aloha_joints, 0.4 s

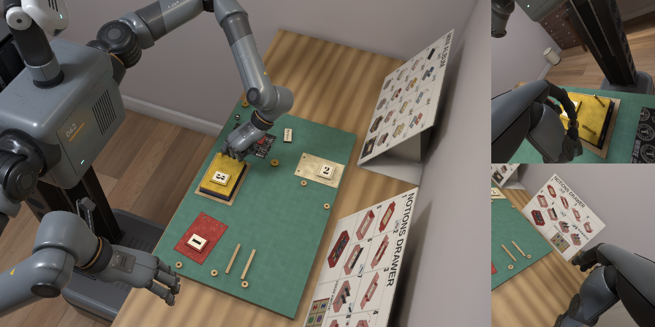R joints 5 75 28 119 -95 90 -169, 440 -301 305, -1 0 -100, 97 25 0, 96, tips 17 -13 122, 29 106 123, 6 107 125, -18 107 121. L joints 84 80 -92 114 135 -69 -94, 433 202 97, 0 0 -100, 63 78 0, 4, tips 17 -32 107, 25 -59 109, 6 -45 63, -14 -42 56. Torso joints 641. Base. Camera 760 -568 1205, -22 55 -81, 93 38 0
[1.457, 1.395, -1.598, 1.987, 2.350, -1.206, -1.636, 0.04, 0.017, -0.032, 0.107, 0.025, -0.059, 0.109, 0.006, -0.045, 0.063, -0.014, -0.042, 0.056, 0.091, 1.310, 0.487, 2.076, -1.666, 1.567, -2.948, 1.00, 0.017, -0.013, 0.122, 0.029, 0.106, 0.123, 0.006, 0.107, 0.125, -0.018, 0.107, 0.121, 0.641, 0.000, 0.000, 0.000]

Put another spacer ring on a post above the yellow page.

[1.447, 1.402, -1.598, 1.983, 2.355, -1.215, -1.648, 0.00, 0.018, -0.035, 0.106, 0.025, -0.054, 0.107, 0.006, -0.045, 0.063, -0.013, -0.042, 0.056, 0.092, 1.312, 0.485, 2.076, -1.666, 1.567, -2.947, 1.00, 0.017, -0.013, 0.122, 0.029, 0.106, 0.124, 0.006, 0.107, 0.125, -0.018, 0.107, 0.121, 0.641, 0.000, 0.000, 0.000]
